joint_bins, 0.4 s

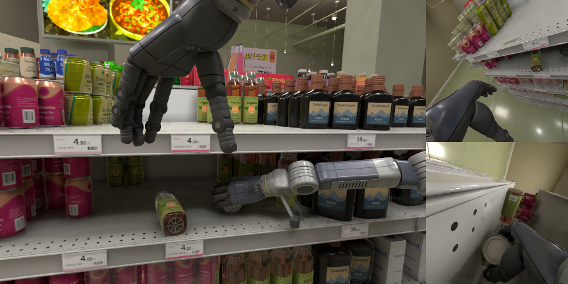R joints 61 52 -91 79 9 -18 -27, 665 -308 33, 76 -49 -43, 53 85 -2, 68, tips 15 4 125, 21 88 126, 4 86 125, -12 86 122, -27 84 111. L joints 33 93 -65 102 63 -99 61, 508 106 269, 0 0 -100, -100 0 0, 96, tips 15 12 123, 21 -106 124, 4 -106 125, -13 -107 122, -28 -104 102. Torso joints 761. Camera 333 319 299, 52 -84 -13, -85 -53 2

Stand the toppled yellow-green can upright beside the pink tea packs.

128 128 128 128 128 128 128 167 128 128 128 128 123 128 128 123 128 128 123 128 128 128 128 128 128 128 128 128 128 128 255 128 128 128 128 128 128 128 128 128 128 128 128 128 128 128 128
